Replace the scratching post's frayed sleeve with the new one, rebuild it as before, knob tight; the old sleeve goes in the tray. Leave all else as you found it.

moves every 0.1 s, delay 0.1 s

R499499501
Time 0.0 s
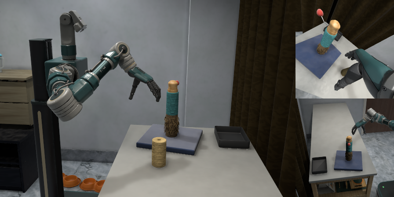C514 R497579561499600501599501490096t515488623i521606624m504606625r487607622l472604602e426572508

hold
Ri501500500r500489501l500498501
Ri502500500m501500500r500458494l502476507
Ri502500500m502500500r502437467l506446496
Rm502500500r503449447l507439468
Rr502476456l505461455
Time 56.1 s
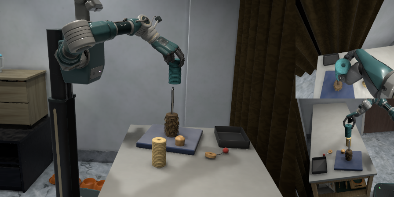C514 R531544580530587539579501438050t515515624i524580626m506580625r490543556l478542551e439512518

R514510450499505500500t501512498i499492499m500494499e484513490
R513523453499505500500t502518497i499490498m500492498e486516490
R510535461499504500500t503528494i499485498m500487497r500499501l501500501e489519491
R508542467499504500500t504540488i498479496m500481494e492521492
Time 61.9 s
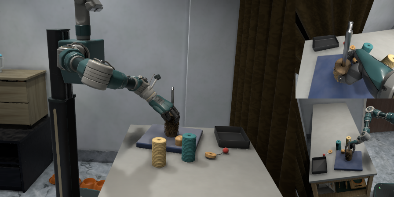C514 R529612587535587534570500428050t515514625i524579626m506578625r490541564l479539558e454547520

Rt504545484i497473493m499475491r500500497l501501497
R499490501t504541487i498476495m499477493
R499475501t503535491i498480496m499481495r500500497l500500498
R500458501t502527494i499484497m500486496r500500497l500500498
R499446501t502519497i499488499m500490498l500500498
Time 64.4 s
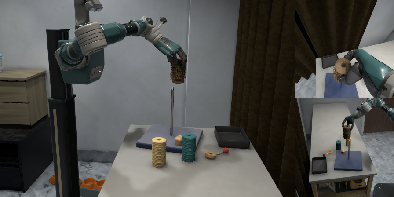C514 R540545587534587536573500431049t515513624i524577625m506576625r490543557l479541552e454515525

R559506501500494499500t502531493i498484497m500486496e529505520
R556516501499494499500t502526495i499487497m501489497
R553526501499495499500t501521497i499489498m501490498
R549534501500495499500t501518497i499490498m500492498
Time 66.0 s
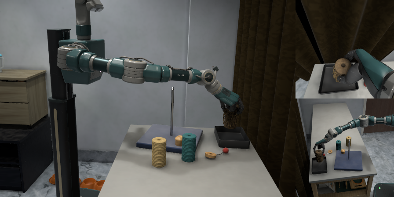C514 R601602587523587543588499453050t515512625i524577626m506577625r490543556l478541551e487551559

hold
Rt502523496i498488498m500490497
R499501501t502531494i498485497m500486496
R500510502499500500500t502534493i498483497m500485496
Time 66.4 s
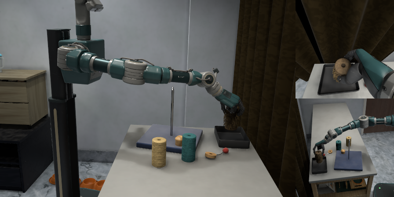C514 R601602587524587543588499453050t515512624i524577625m506577625r490543556l478541551e487551559

R501521503t503534492
R500530504499500500500
R500531503t503532493
R498526502t502530494i498484497m499486496
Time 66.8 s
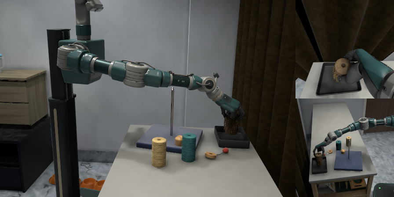C514 R602611587524588542588499453049t515513624i524577626m507577625r490543556l478541551e488557564

R498519501t502527495i498485498m499487497
R498509501t502524496i498487498m500489497
R498504501t502522497i499488498m500490498
R497503501t500520497m500491498
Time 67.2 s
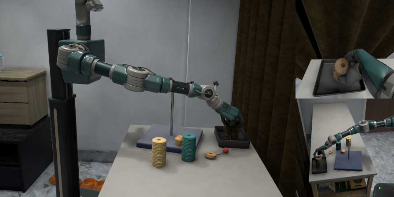C514 R603617587524587542588498453050t516512625i524578626m506577625r490543556l478541551e488560566

Ri499488498m500491498
Rt500524496i498487498m500489497
Rt500512499i499493499m500494499
R497502501t500499500i500499500m499500500
Ri500501500m500501500
R497501501t500499500i500502500m500502500
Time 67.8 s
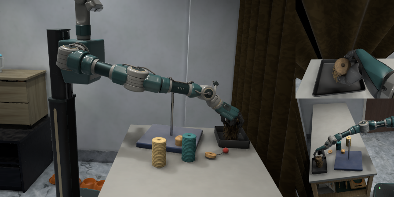C514 R603617587524587542588498453051t516511625i524578626m506577625r490543556l478541551e488560566

R496494499t500499500i500502500m500502500e499493495
R493481493t500497500i500503500m500503500
R486472485499501500500t499493500i500508500m500509500r500499504l500500502
R475470477500503500500t499489500i500513500m500514500l500499503
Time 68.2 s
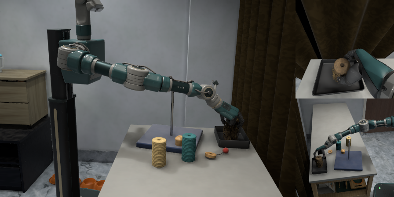C514 R602615586524588542588498453056t516509625i524581626m506580626r490543556l478541551e487557563

R463476472500505500500t499486500i500516500m500517500r500498507l501498506
R454484470501507500500t500485499i499516499m500517500l500499503
R449491470501508500500m500512500r500501503
R449493469501508501500t500495499i500505499r500500502l500500502e460491454
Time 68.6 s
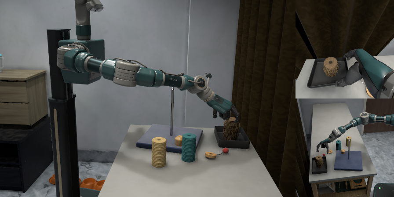C514 R587605574528587540584498446095t515491624i524602625m506601626r490541563l478540556e473548536

R449495469500508501500r500500502e458492459
R449496469500508501500i500501500e458495464
R448498469500508501500r500499501l500500502e456497467
R448499468501508500500r500499501e453499470
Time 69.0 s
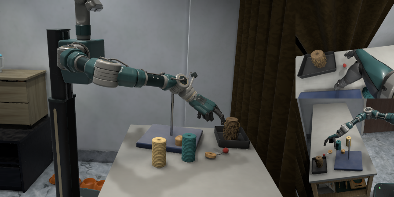C514 R569604562532587537578498437096t515489623i524605625m506605626r490541565l478540558e460546524

R448501468501508500500l501500501e451500473
R449502467501509501500e451500477
R449503468500509501500e452499481
R449503468500508501500
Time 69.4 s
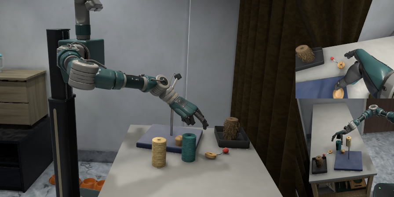C514 R549604549536587534570499428096t515488623i524604625m506605626r490540566l479540559e441546513

R449504468500508500500
R449504468500508500500
R449505469500508500500
R449505469500509501500
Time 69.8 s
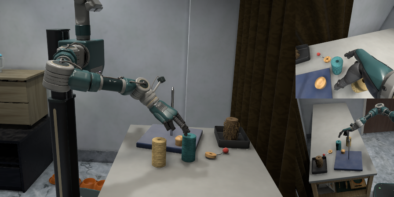C514 R528605536540587530561499421096t515489623i524604625m506605626r490540566l479540559e420546508

R453505471501508501500
R461504476500507500500
R473504484500504500500
R487502493
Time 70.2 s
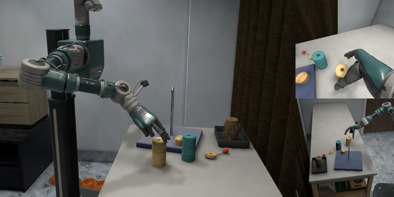C514 R510607524543587526552500414096t515489623i524604625m506605626r490540566l479540559e400545507

hold
hold
hold
R504507503t500502501i500498501m500498500
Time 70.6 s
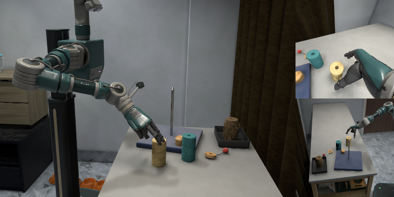C514 R507608522543587525550500414096t515489623i524604625m506605626r490540566l479540559e397544508

R508515505t500507501i500492500m500493499
R511521507t500512501i500489500m500489499
R510520507t500513501i500490500m500489500
R508518507i500490499m501487500e517503499
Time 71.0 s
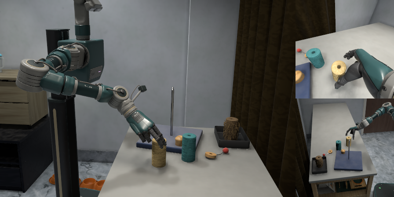C514 R510613523543587525551500414088t515494624i523595626m506598625r490540566l479540559e401546507

R507515506i500488500m501488500
R505508504t500502498i500489500m500488500
R501504502t500507499i500494500m500490500
Rt500510499i500495500m500495500
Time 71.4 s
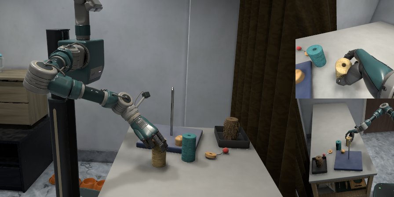C514 R513619525543587525551500414061t515505625i523580625m506581625r490540566l479540559e407547507

Rt500511500i500496500m500500501
Rt500506500i500496500m500496499
Rt501523497i499488498m499486496r500500498l500500498
Rt503539490i498479495m499478492r500500497
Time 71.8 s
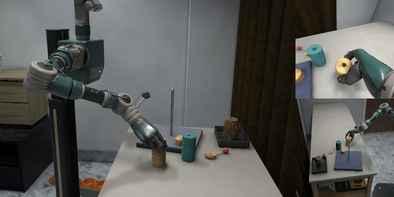C514 R513619525543587525550500414052t515511624i524578626m506579625r490540566l479540559e407547507

Rt504544487i498478494m499478492l500500497
Rt504546485i498475494m500475492r500500497
R500491502r500500497l501501498
R500478503t503542487i498477495m500477493r500500497l501501498
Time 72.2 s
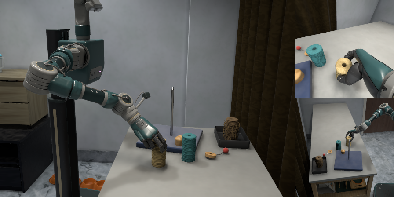C514 R513619525543587525550500414049t516513624i524576625m506577625r490540562l479540556e407547507

R501463508t502535491i498481496m499481494r500500497l501501498
R501453516500501500500t501527494i498486497m499485496l500500498
R502447522t501519498i498490499m499489498r500501497l500500498
R502446525500501500500t501514499i499493499m500491499l500500498
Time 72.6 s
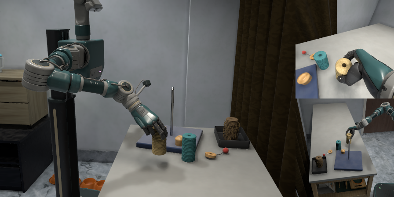C514 R513605528543587525550500413049t515512624i524575625m506577625r490540559l479541553e405545507

R503447526t502510499i499495499m500493499
R503447527t502509500i499496500m500495499r499501499l500501499
R503447528500501500500t502512499i499495499m500494498r499502499e516485501
R503447528t501521497i499491498m500490497r500502500
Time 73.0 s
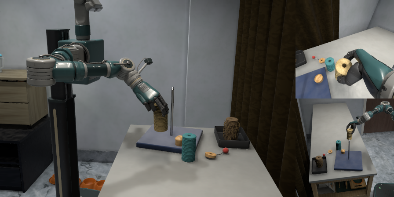C514 R515581540543587524549500413051t516510625i523576626m506576626r490542557l478542551e410540507

R504449530t502533493i499485496m500484495l500500501
R505451532500501500500t503541489i498481495m499480493
R507454536i498481496r500500499l500500499
R509457540t503537491i498482496m499481494l500500499e539478509
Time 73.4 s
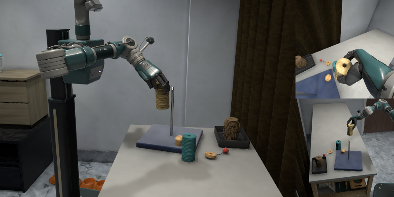C514 R516564550544587523548500412049t516512624i524575625m506576625r490543557l478542552e418535508

R512463544501501500500t502533493i498484497m500483495e543476513
R514469548t501527495i499487498m500486496r499501499e546474518
R516477552t501520497i499490498m501489497e550478523
R517485555t500515498i499492499m501491498e551480528
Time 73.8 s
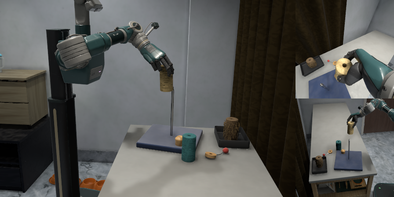C514 R523549570544587523547500412049t516511624i524576625m506576625r490543556l478542551e442523516

R516493551500501500500t500511499i499494499m501493498e546484529
R514498543t500512499
R509500529t501519498i499492499m500490498
R504501515t502530495i499487498m499486496r500500501
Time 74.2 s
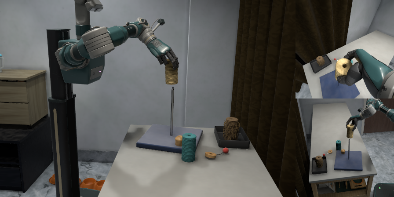C514 R528548586544587523546500411051t515510624i524575625m507576625r490543556l478542551e455518525

Rt502537491i498483496m499482494
Rt502536492
R499499501t502533493i498485497m500483495r500500499
R500500502t502529494i499486497m500485495
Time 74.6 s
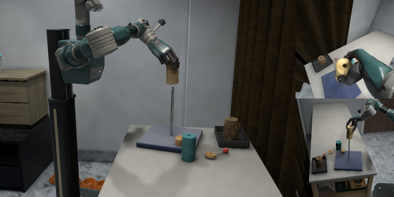C514 R529548587544587523546500411049t515511624i523575625m506576625r490543556l478542551e458518527

R501504501498500501500t502525496i499488498m500487496
R502509501497500503500t501521497i499490498m500489497
R502511501497500503500t501518498i499492499m500490498
R501510501t501517498i499493499m500491498
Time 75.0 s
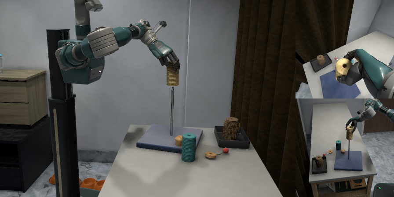C514 R530551587542588521546499411050t515511624i524575625m506576625r490543556l478542551e459518527

R499506501
R499502501t502521497i499491498m500489497
Rt502524497i498489498m500487497
Rt502526496i498488498m500487496
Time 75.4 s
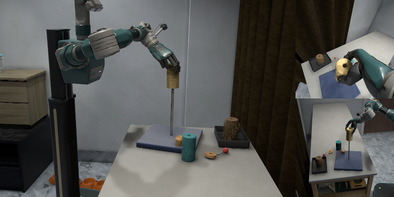C514 R530553587541589520546499411050t515511624i524575625m506576626r490543556l478542551e460519528

Rt502527496m500486496
R499508501
R499524501e500511496
R499542501t502526496e502519496
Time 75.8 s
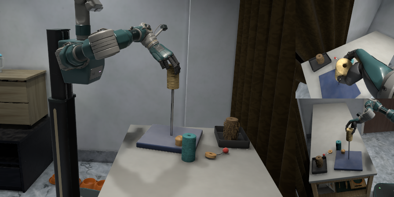C514 R530557587541589520546499411050t515511624i523575626m507576626r490543556l478542551e460521527

R499554502e504525497
R499559502e505530498
R499560502t502524496m499487496e505532499
R499560502e504532499
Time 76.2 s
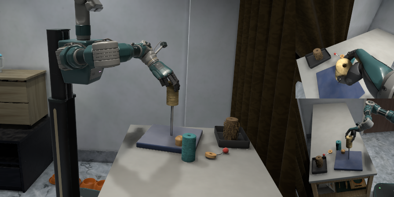C514 R530577587541589520546499411050t516511624i523575626m507576626r490543556l478542551e462529527

R498561502e504533500
R498559502
R498554502t501526496e503529503
R499546502e503523504
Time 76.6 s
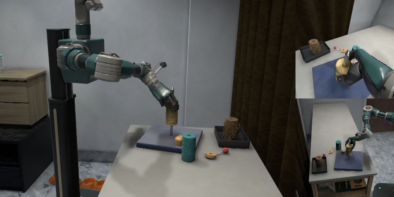C514 R530603587541589520546499411050t516511624i523576626m506576625r490543556l478542551e464544527

R499533502
R499519502
hold
hold
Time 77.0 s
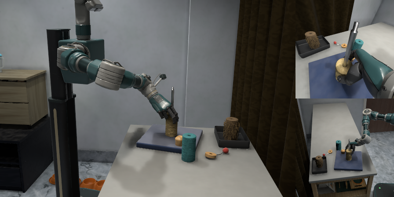C514 R530613587542589520546498411049t516512624i523576626m506577626r490543556l478542551e465549528

hold
Rt501519497i499490498m500489497
R499498502t500506499i500497499m500496499
R499497502t500499500i500501500m500501500
R498495501t500499500i500501500m500501500
R494487499t500498500i500501500m500501500
R490479495t500498500i500501500m500501500
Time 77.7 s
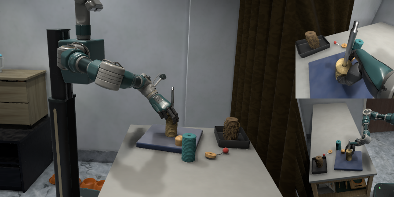C514 R530612587541589520546499411054t516510624i524578626m506579626r490543556l478542551e465549528

R489473485500499500500t500495500i499506500m500506500r500499501l500499501
R493474474500497500500t500491500i499513500m500512500r500499502e471480477
R503482461500495499500t500487500i500517499m500515499r500498506l501498505e462482473
R511493453501494499500t500485499i501517499m500517499r500499504l501499504
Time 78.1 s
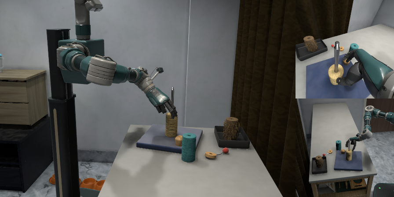C514 R526602580541589521548499412070t516503624i523589626m506588626r490542557l478541552e458544522

R515499448501494499500t500487499i500510500m500515500r500499507
R515500447501493499500l501499503
R515502448500493499500t500498500i500503500r500499503e464497484
R514504449500493499500r500500502l501499502e470497489
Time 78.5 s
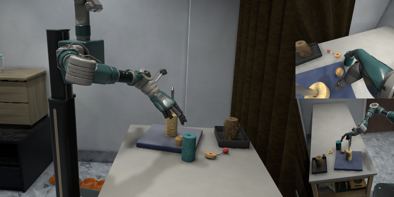C514 R533602556539588527557500418096t515488623i523603625m506605626r490540565l479539557e438541512

R514508450500493499500l500500502e477499492
R514512451501493499500e483503495
R512513458501494499500e490503497
R509512468501496499500
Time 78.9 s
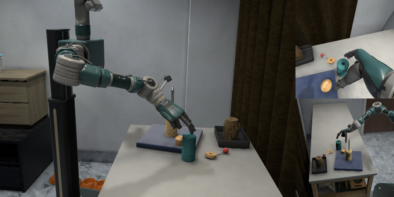C514 R539606537537587532565500424096t515489623i524603625m506605626r490541566l478539559e430541510

R504507484500498499500
R501502495
hold
hold
hold
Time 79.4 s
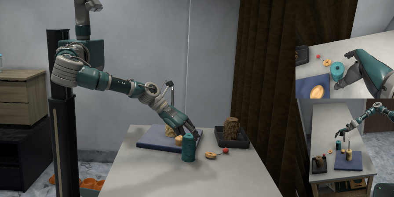C514 R540608533538587533566500425096t515489623i524603625m506605626r490541566l478539559e430542510

R502507504t500509501i500496500m501495500
R505514507t500514501i500490500m501490500
R507518508t499514501i500491500m500489500
R507517508t499511500m500489500
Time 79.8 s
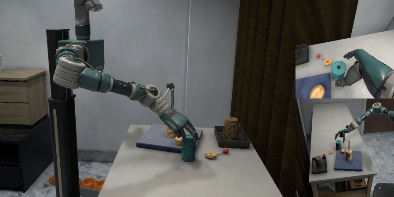C514 R542613534537587533566500425078t515502625i523593626m507596626r490541566l478539559e433544510

R506516507t500511500i500493499m500489500
R506514508t500512500i500490500m500488500
R503508505t500510500i500490500m500488500
R501503503t500503500i500489500m500495500
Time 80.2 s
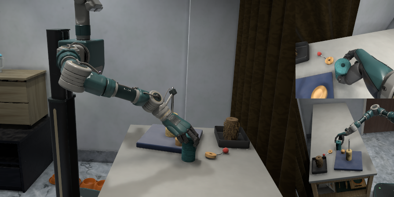C514 R544618537538587533566500425054t515513625i523583626m506582626r490541566l478539559e437547512

Rt500496500i500496500m500500499
Rt500499499i500500499m500499499
Rt501518497i499494499m500490498r500500498l500501499
Rt503536492i499484497m499482496r500500497l501501498
R499499501t504546485i498477495m499477493l501501497
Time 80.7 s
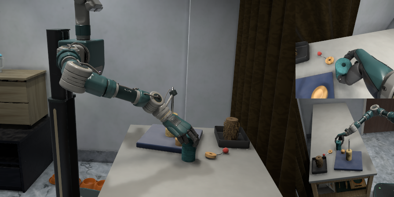C514 R544619537538587533566500425050t515514624i523580625m506580625r490541565l478539558e437547512

Rt504544486r500500497
Rt504546484i498475494m500475492r500500497l501500498
R499491501t504544485i498475495l500500498
R499478500t503539488i498479496m500479494r500500497l500500498e497486498
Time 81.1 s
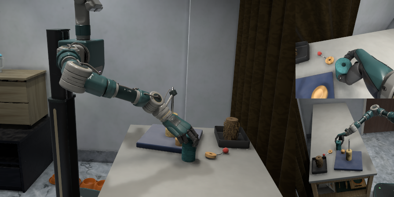C514 R544618536537587533566500425049t515515624i524578625m506579625r490540561l479540555e437547512

R497462499t503533491i498483497m500483495l500500498e491480496
R494450497t502525495i499488498m500487497r500501497l500501498
R490444496500499500500t502518497i499491499m500490498r500501497l500501498
R489443495t502514498i499494499m500493499l500501498
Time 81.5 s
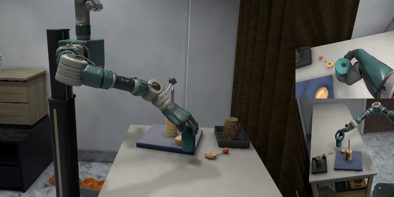C514 R542601535538587533566500425050t514513624i524578625m506579625r490541558l478541553e431539510

R489443494t502511499i499495500m500494499r500501498
R490443494t501515498i499493499m500492498l500501499e484481498
R489442496500499500500t502525495i499488498m500487497e485481499
R489443499t503539489i499481496m499481494r500501500l500500501
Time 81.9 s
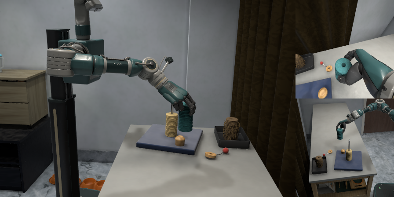C514 R538581533538587533566500425051t515513624i523579625m506579625r490542556l478541551e425534509

R488444505500499500500t504547485i498477495m499477493l501500500
R489446515t504545485
R489451527500498500500t505543486i498478495m500478493
R490459539t504538489i498481496m500481494r499501499e506483504
